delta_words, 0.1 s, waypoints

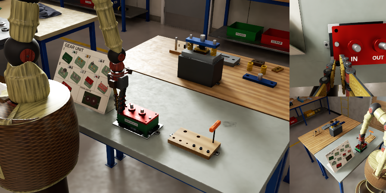R -122 884 1433, 1 100 0, 80 -1 -60, 10. Base. Camera 981, 0 50 87, 100 0 0

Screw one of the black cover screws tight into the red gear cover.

R near 1 cw 2 open 9 B500499500
